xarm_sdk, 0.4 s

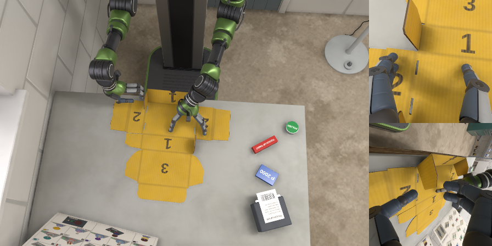R 446 -139 88, 3 71 -71, -20 70 69, 46, tips 0 -32 129, 12 31 130, -12 31 131. L 546 78 20, 56 4 -82, 2 -100 -4, 126, tips 0 74 146, 12 -72 146, -12 -73 146. Base. Camera 969 107 1435, -30 -3 -95, -8 100 -1
right.set_servo_cartesian([445.6, -138.5, 88.2, 135.8, 9.3, -173.0])
right.set_gripper_position(307)
right.move_thumb(0.0, -31.9, 129.2)
right.move_index(11.5, 30.5, 130.4)
right.move_middle(-11.5, 30.8, 130.6)
left.set_servo_cartesian([546.1, 78.0, 19.6, -177.1, -34.3, -0.7])
left.set_gripper_position(850)
left.move_thumb(0.0, 73.9, 145.6)
left.move_index(11.5, -71.7, 146.4)
left.move_middle(-11.5, -72.9, 146.0)
base.move(0.0, 0.0, 0.0)

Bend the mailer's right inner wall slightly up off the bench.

right.set_servo_cartesian([488.2, -224.5, 61.2, 140.6, 2.0, -179.5])
right.set_gripper_position(309)
right.move_thumb(0.0, -31.9, 129.4)
right.move_index(11.5, 30.7, 130.1)
right.move_middle(-11.5, 30.7, 130.4)
left.set_servo_cartesian([543.6, 79.2, 1.5, -176.4, -33.1, -1.1])
left.set_gripper_position(769)
left.move_thumb(0.0, 70.8, 147.0)
left.move_index(11.5, -72.1, 146.3)
left.move_middle(-11.5, -62.1, 150.0)
base.move(0.0, -0.1, 0.0)
